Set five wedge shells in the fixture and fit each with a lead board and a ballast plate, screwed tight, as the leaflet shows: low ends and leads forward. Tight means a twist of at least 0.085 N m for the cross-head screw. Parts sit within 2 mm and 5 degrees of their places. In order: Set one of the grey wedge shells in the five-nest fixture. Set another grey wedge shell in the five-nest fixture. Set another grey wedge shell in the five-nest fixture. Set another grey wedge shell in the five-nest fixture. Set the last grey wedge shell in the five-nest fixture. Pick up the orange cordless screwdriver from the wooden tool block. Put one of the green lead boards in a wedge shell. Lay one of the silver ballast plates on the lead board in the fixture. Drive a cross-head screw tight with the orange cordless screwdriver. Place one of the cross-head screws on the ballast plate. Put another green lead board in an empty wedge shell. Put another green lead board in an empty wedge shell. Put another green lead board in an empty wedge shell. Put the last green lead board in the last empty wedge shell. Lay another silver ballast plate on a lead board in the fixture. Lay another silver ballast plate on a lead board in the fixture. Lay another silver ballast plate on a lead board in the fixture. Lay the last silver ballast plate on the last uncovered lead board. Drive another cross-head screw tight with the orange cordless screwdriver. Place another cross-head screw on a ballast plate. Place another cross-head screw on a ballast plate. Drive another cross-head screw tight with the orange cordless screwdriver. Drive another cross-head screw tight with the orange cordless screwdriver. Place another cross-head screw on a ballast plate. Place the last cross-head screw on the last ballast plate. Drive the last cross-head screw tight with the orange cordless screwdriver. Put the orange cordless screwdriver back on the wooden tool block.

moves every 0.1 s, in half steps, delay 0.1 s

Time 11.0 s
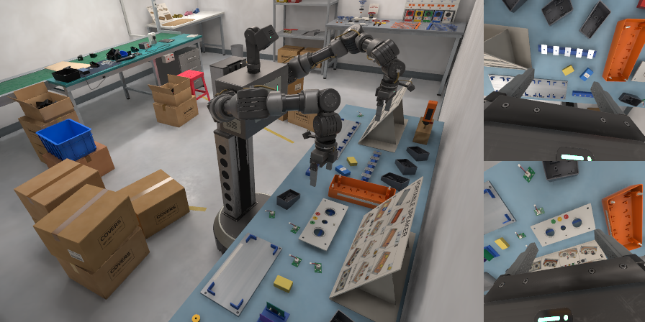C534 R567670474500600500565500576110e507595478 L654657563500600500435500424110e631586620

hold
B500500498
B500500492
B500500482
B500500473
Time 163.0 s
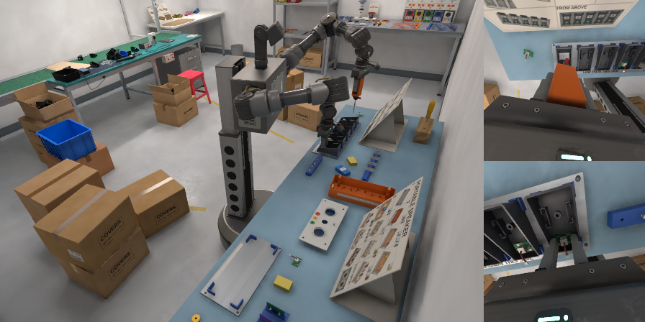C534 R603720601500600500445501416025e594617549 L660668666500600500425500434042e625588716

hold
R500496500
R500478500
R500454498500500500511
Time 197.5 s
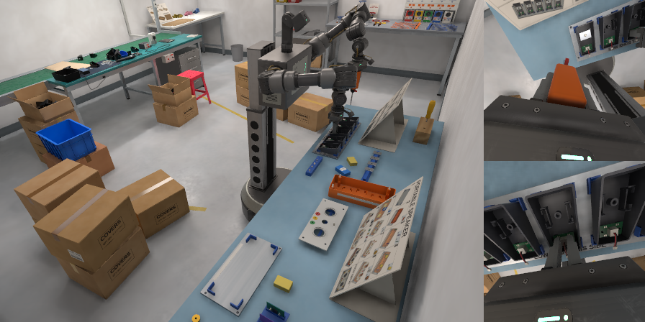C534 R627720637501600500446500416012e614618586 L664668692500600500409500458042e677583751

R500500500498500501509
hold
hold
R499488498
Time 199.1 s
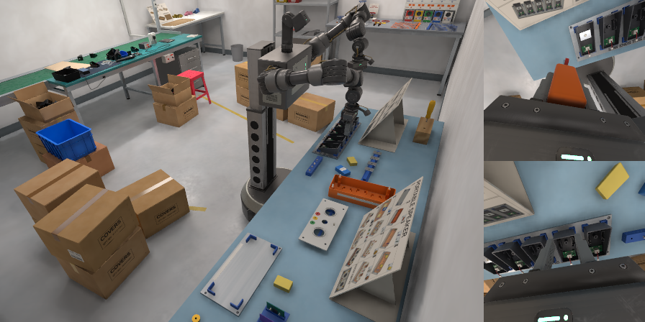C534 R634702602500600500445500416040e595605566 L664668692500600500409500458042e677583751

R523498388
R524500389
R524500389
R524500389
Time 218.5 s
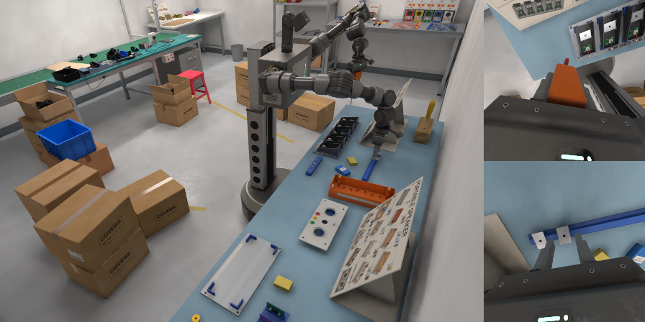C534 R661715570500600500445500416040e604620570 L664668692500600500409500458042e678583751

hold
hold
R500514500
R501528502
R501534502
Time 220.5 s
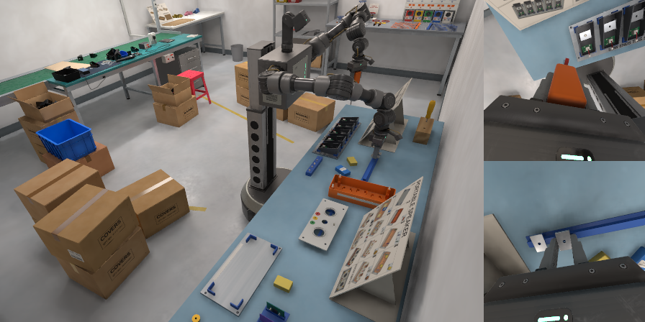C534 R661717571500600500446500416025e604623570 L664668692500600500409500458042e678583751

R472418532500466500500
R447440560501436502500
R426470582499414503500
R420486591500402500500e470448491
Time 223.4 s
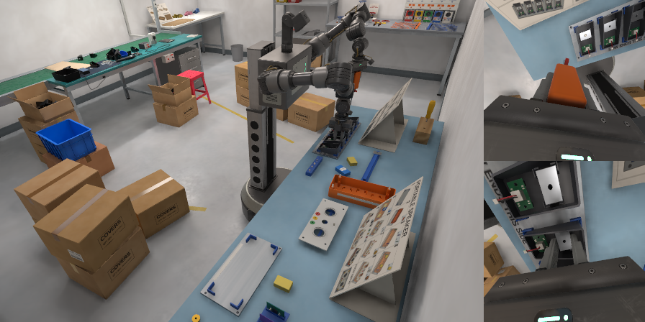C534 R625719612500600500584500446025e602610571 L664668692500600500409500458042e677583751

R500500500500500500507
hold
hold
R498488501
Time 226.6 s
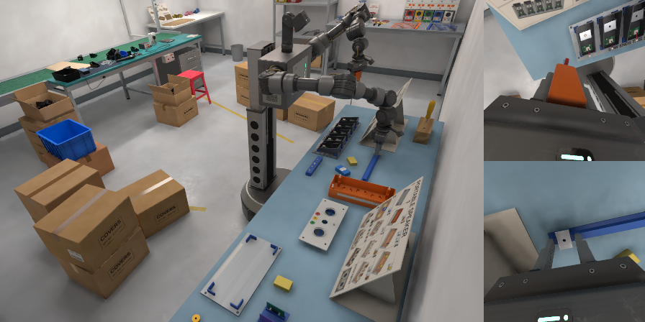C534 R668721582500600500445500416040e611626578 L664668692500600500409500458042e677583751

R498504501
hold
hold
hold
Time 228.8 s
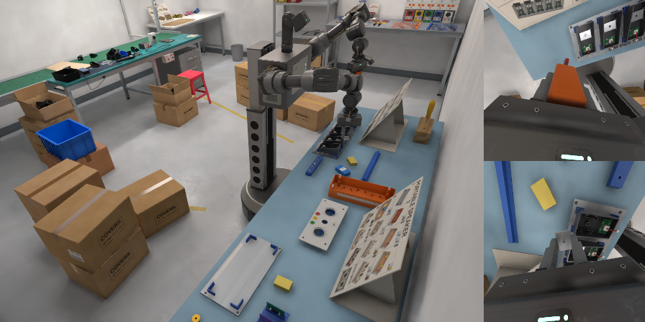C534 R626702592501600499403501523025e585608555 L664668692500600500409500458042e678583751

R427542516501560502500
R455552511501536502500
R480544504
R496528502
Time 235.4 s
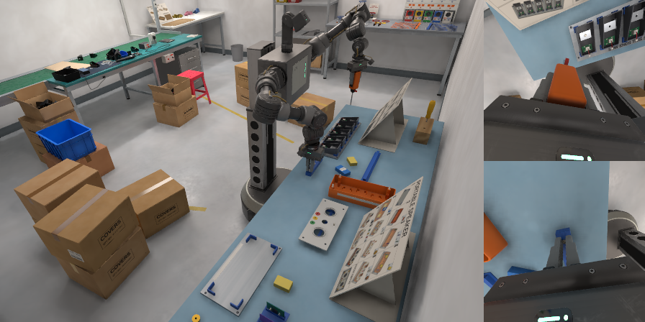C534 R574720550500600500416500555008e521627535 L664668692500600500409500458042e678583751

R502432504
R507418510
R525424533
R546444561
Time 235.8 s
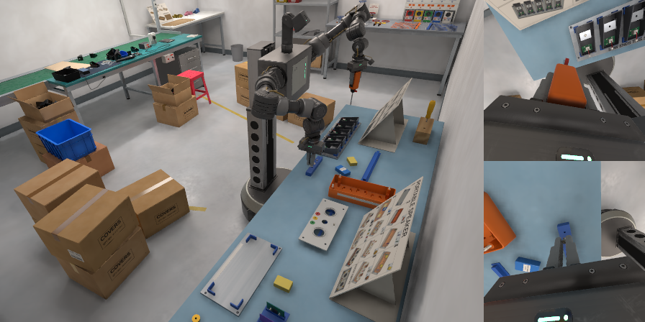C534 R575709551501600500416501555008e519621535 L664668692500600500409500458042e677583751

R564472583
R570490592501500502500e620460509
R572500597
R570500596
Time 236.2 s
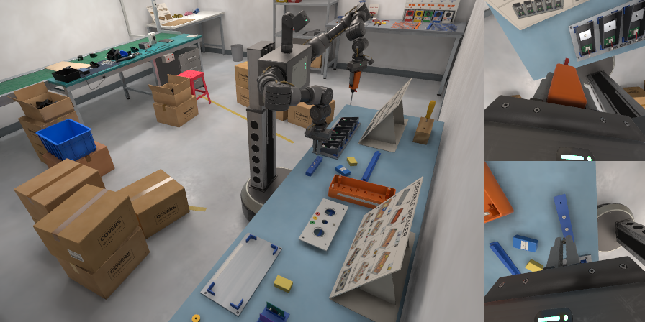C534 R585702564500600499416500555008e536614536 L664668692500600500409500458042e677583751

R571502598
R572500595
R572500597
R572500597e619486560
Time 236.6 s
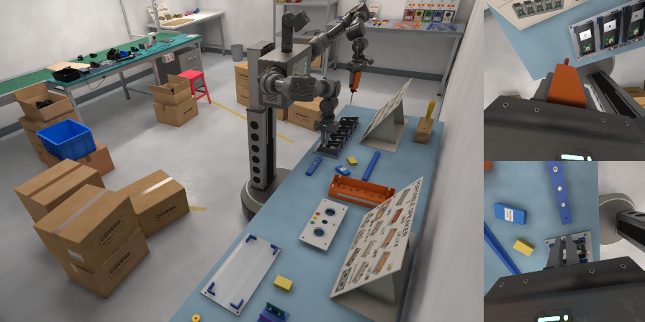C534 R599702583499600499416500555008e561610542 L664668692500600500409500458042e678583751

R572500595e614486566
R571500594
R572500595
R569500594
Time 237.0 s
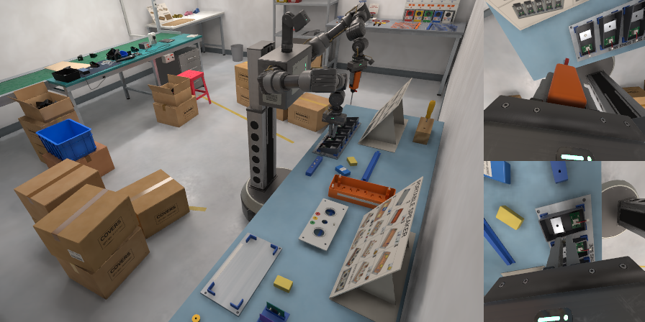C534 R613702601499600499416500555008e584608555 L664668692500600500409500458042e678583751

R572500595
R572500595e579500588
R572500595e573500593
R571498594e564500592
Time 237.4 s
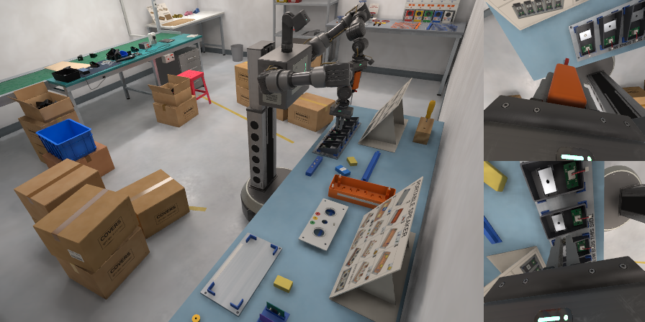C534 R627702620499600500416499555008e601608571 L664668692500600500409500458042e678583751

R569500594e559504596
R569502594
R563514586
R556528574
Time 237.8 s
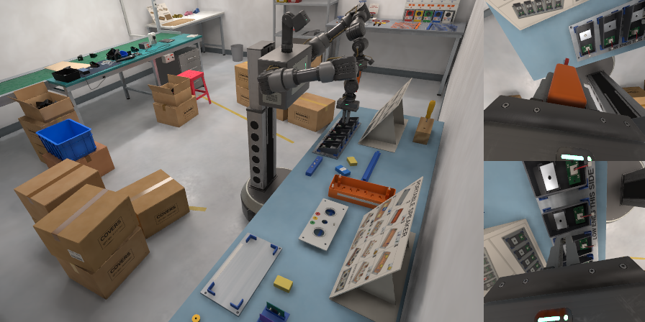C534 R641703638499600499416499555008e613609589 L664668692500600500409500458042e677583751

R535540546
R516542521
R502530504
hold
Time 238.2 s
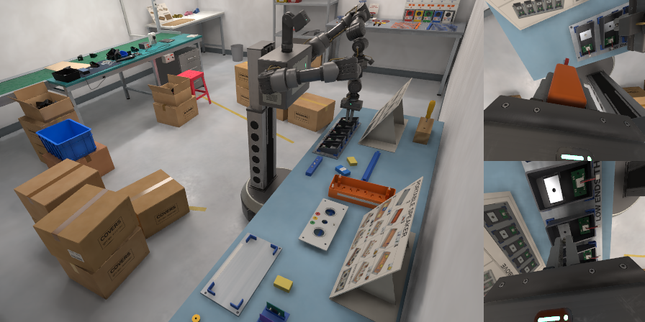C534 R649709648499600500416499555008e619615601 L664668692500600500409500458042e678583751

hold
hold
R500500500
R500508500
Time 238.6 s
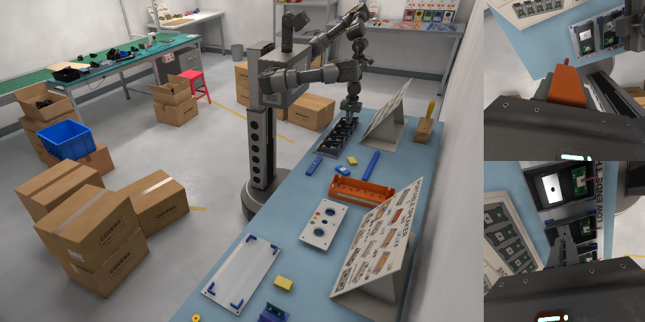C534 R648711648500600500416500555008e620616601 L664668692500600500409500458042e678583751

R497520499
R496528500
R497526499
R500518500
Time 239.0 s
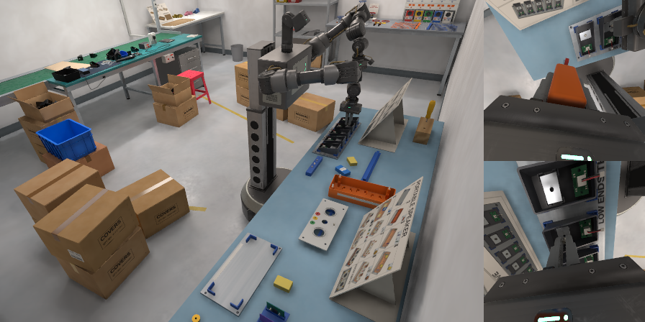C534 R648714648499600500416500555008e620619601 L664668692500600500409500458042e678583751

R500510500
hold
R498502501
hold
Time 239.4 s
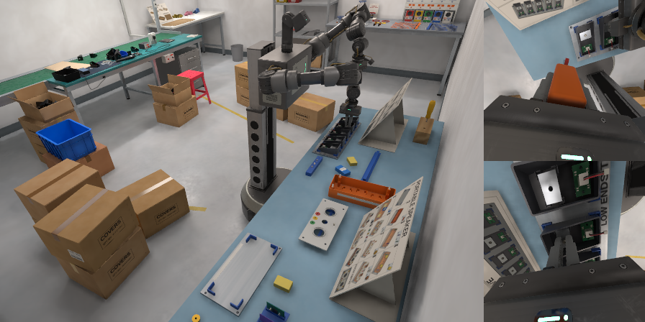C534 R648717648500600500416500555008e620621601 L664668692500600500409500458042e678583751

hold
hold
R500500500500500500514
R500500500500500500510
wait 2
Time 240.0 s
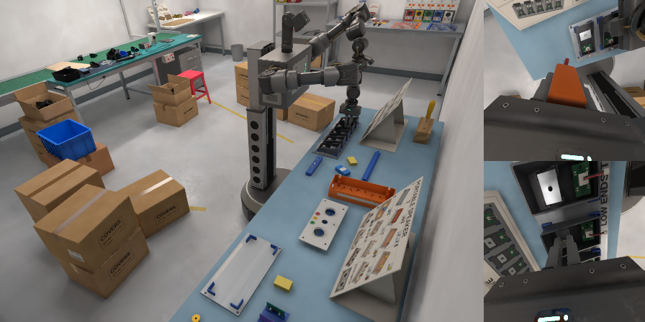C534 R648717648500600500416500555017e620621601 L664668692500600500409500458042e678583751

R500496500
R500478500
R497454497500500500506
R487430486e482444479
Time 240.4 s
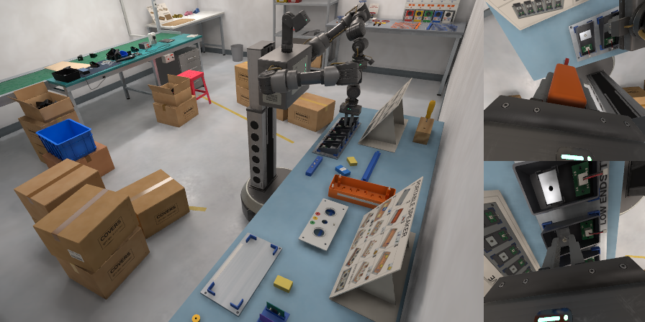C534 R648714648500600500416500555018e620620601 L664668692500600500409500458042e678583751

R475422467e472438460
R455442441e461448434
R438472418e453472411
R426494405500500500500e446488401
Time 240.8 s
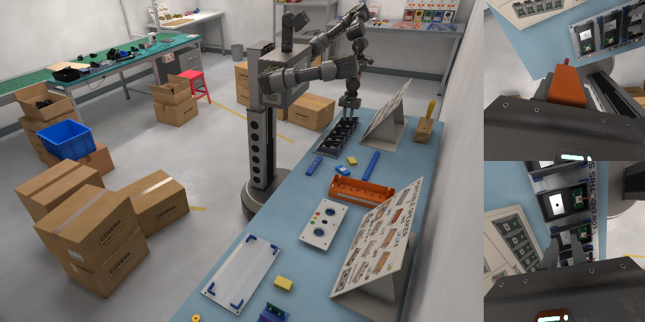C534 R642702641500600500416500555024e615610594 L664668693500600500409500458042e678583751

R426500404e441494399
R426502404e434494402
R426500404
R426500404
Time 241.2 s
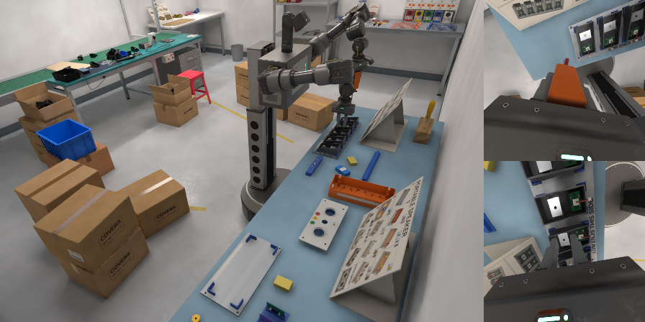C534 R628702622501600500416501555024e604608575 L664668692500600500409500458042e678583751

R426500404
R425500402
R426500404e400500419
R426500404e391498425
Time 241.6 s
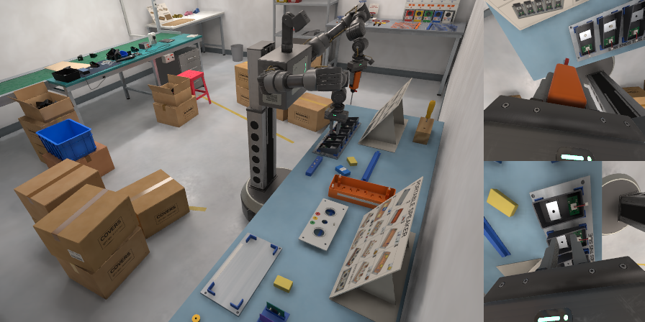C534 R614702604501600500416500555024e588608558 L664668692500600500409500458042e677583751

R426500404
R426500404
R426500404
R426500405
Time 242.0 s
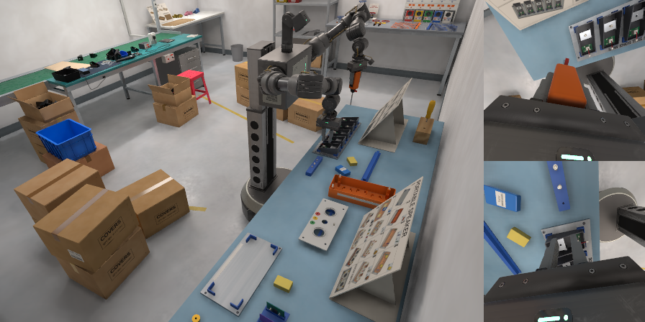C534 R600702585500600500416500555024e566609544 L664668692500600500409500458042e677583751

R426500405e369518463
R426500404e369520474
R430504408e377522483
R441526423e406536488
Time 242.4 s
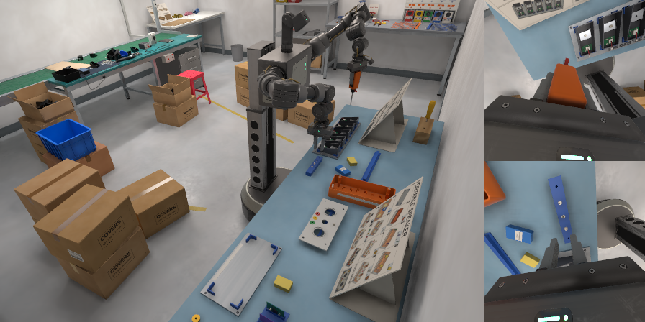C534 R586702567500600500416500555024e540613537 L664668692500600500409500458042e678583751

R457548445e438538492
R478558468
R492552486
R499530498
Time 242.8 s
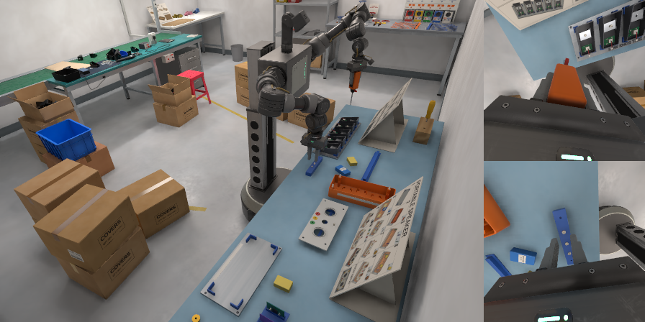C534 R579711557500600500416500554024e526620535 L664668692500600500409500458042e677583751

hold
hold
hold
R500516500
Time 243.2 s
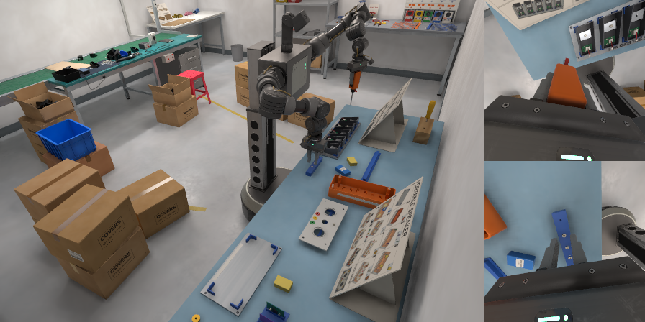C534 R578713557500600500416500555024e527622535 L664668692500600500409500458042e677583751

R500530500
R500534500
R500526500
R500516500
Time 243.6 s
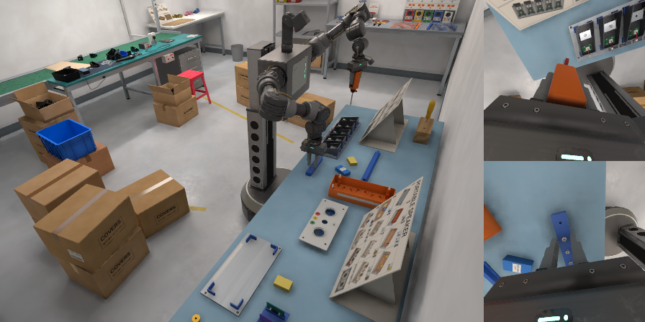C534 R579718557500600500416500555024e528624534 L664668692500600500409500458042e677583751

R500508500
hold
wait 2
R500500500502500499476
hold
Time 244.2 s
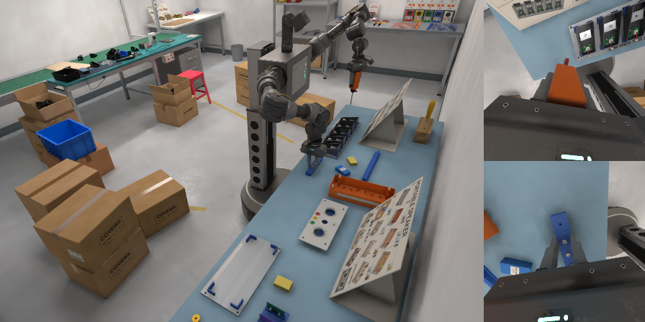C534 R579720557500600500416500555024e529626534 L664668692500600500409500458042e677583751

hold
hold
hold
hold
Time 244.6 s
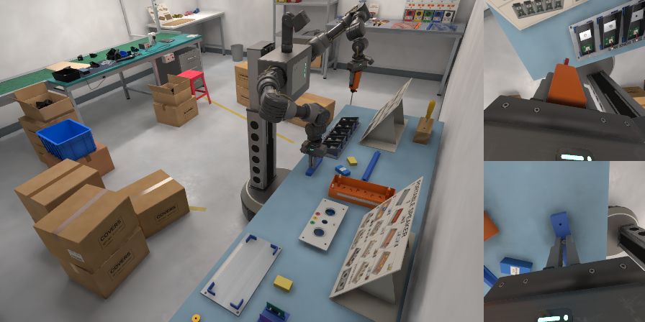C534 R579720557500600501416500555008e528626534 L664668692500600500409500458042e677583751

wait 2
R498482501
R499460503
R502428504
R507414512e501452508
R529422537e539446509
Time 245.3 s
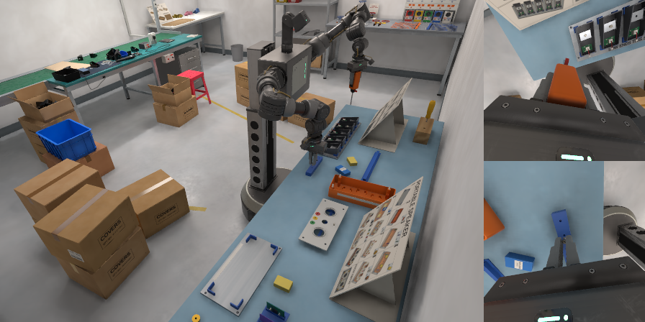C534 R579713557501600500416500555008e527623535 L664668692500600500409500458042e677583751

R553450567499500503500e587448510
R570478587e622460515
R577492597e634468523
R578498599e636476533
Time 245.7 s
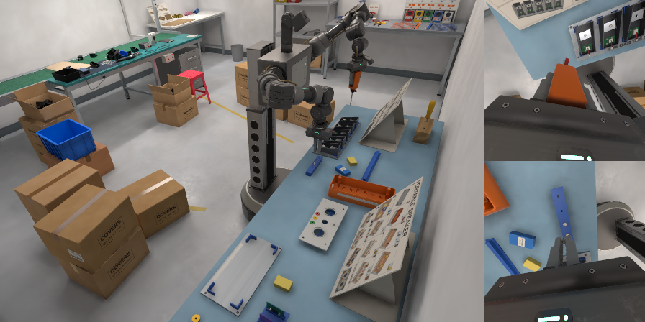C534 R587702567500600500416500555008e540613537 L664668692500600500409500458042e677583751

R575500598e631482541
R574500596e629486551
R577500597
R577500597
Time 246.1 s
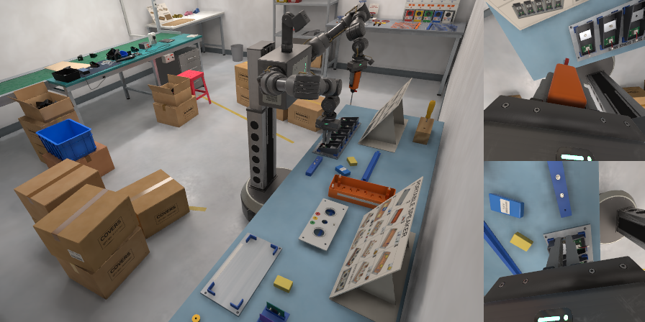C534 R602702586500600500416500555008e566609545 L664668692500600500409500458042e677583751

R578500599
R575500598
R574500596e597498584
R575500598e592496591
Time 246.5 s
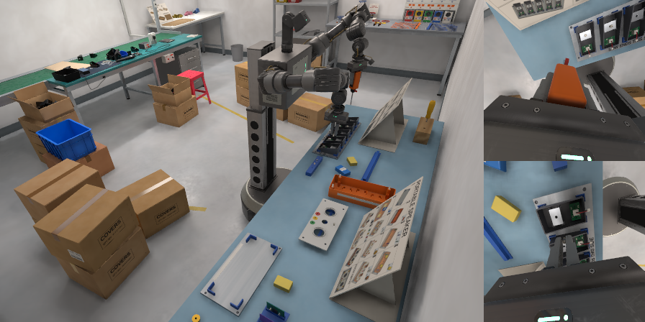C534 R617702605499600500416500555008e588608558 L664668692500600500409500458042e677583751

R574502595e581500591
R569514590
R563526580
R540540552
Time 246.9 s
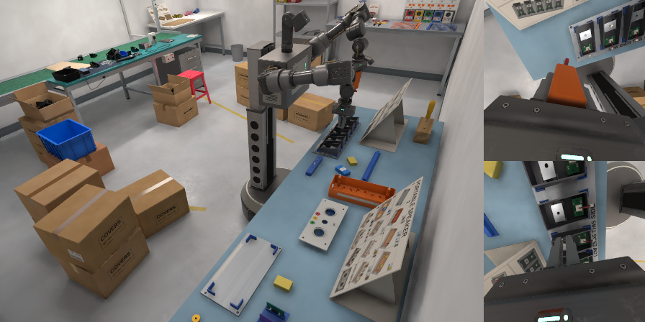C534 R631703623499600500416500555008e605609575 L664668692500600500409500458042e677583751

R518542523499500498500
R503530503
R499514498
hold
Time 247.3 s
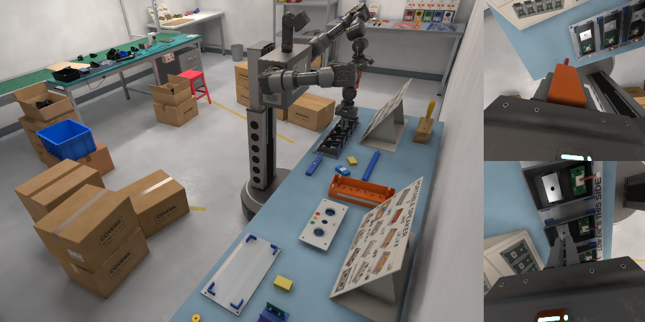C534 R637710630500600499416500555008e611615582 L664668692500600500409500458042e677583751

hold
hold
R499514498
R499526498
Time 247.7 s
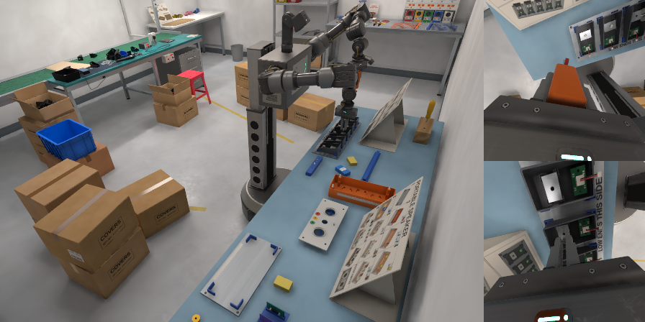C534 R637711630500600499416500555008e611615582 L664668692500600500409500458042e677583751

R497530499
R499522498
R500514500502500499500
R500508500
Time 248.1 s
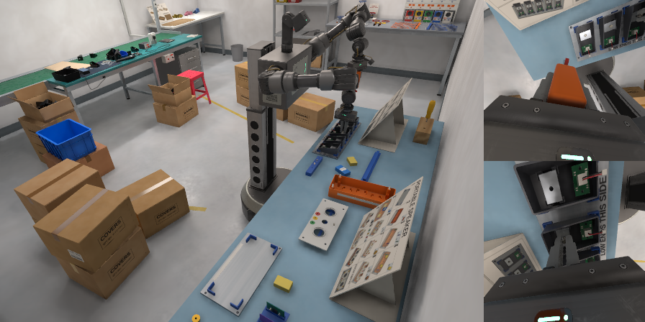C534 R636715630500600499416500555008e612619582 L664668692500600500409500458042e677583751

hold
hold
hold
R498500501500500500514
R498500501500500500510
